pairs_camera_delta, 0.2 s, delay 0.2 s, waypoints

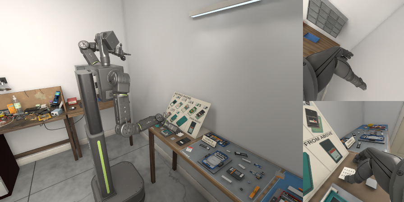R 215 238 1127, 56 49 67, 65 25 -72, 30, tips 12 10 104, 12 68 105, 5 37 62, -8 34 55, -18 33 50. L -262 -488 1531, 72 -5 69, 69 -9 -72, 81, tips 13 10 103, 18 -89 104, 3 -90 105, -11 -90 102, -24 -88 86. Base. Camera 1439, -3 -94 -35

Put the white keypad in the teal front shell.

R: position x=+15 y=+26 z=+20 rotation rx=-3.9 ry=-0.8 rz=+5.5 grip=+1 thumb thumb_x=+0 thumb_y=+0 thumb_z=+0 index index_x=+0 index_y=+0 index_z=+0 middle middle_x=+0 middle_y=+0 middle_z=-1 ring ring_x=+0 ring_y=+0 ring_z=-1 little little_x=+1 little_y=-1 little_z=+0 | L: position x=+0 y=+0 z=+1 | base forward=+0 left=+0 turn_left=+0.0
